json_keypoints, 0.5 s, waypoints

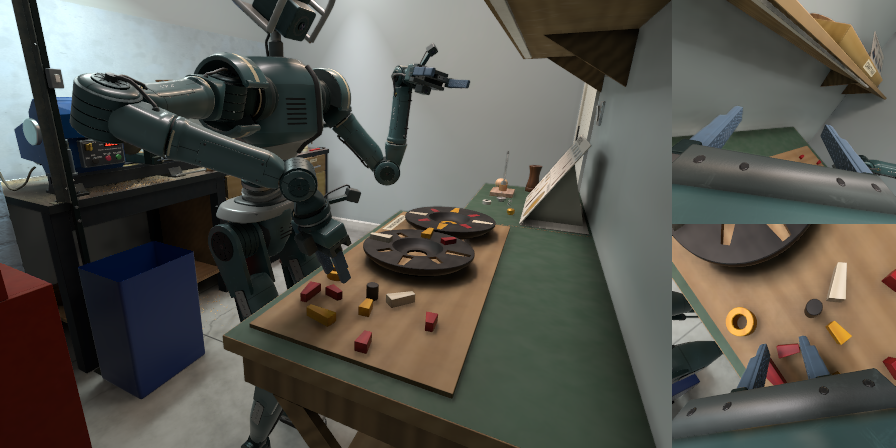R 364 -293 912, 16 36 -92, 91 -41 0, 42. L 443 185 1289, 78 -62 -7, -60 -77 22, 110. Base. Camera 680 -896 1228, -44 84 -31, 88 47 1
{"right": {"points": [345.1, -336.6, 1022.3, 336.2, -280.3, 912.3, 392.5, -305.7, 912.1]}, "left": {"points": [349.6, 259.2, 1296.9, 404.6, 134.4, 1302.6, 482.0, 235.0, 1274.4]}, "base": [0.0, 0.0, 0.000]}

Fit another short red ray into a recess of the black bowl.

{"right": {"points": [345.5, -342.0, 991.8, 336.9, -285.9, 881.6, 393.1, -311.6, 881.4]}, "left": {"points": [349.9, 259.4, 1296.7, 404.9, 134.6, 1302.4, 482.3, 235.2, 1274.2]}, "base": [-0.1, -0.1, 0.000]}
